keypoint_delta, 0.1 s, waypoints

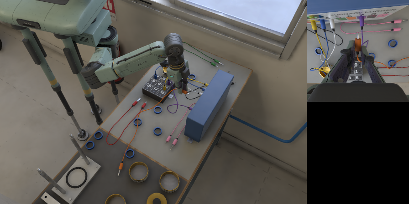R 100 884 686, 17 98 -6, -60 6 -80, 12. Base. Camera 1963, -2 82 57, 100 3 0

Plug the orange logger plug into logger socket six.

R537544501466505498483501516 B500500500
